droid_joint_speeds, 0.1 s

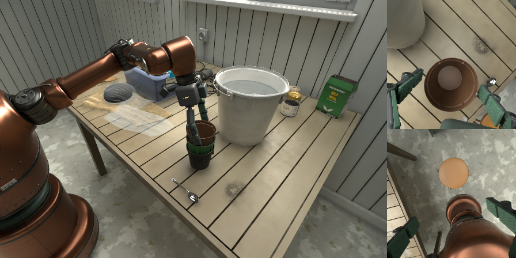R joints 159 41 -97 66 -40 107 -120, 508 48 386, 0 0 -100, 0 -100 0, 138. L joints 93 108 -59 102 98 -92 50, 628 599 163, 22 13 -97, 50 -87 0, 120. Torso joints 122. Camera 995 171 602, -54 58 -61, 72 69 1

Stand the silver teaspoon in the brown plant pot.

[0.00, 0.00, 0.00, 0.00, 0.00, 0.00, 0.00, 0.00, 0.13, -0.01, 0.14, -0.07, 0.03, -0.16, -0.28, 0.13, 0.000]
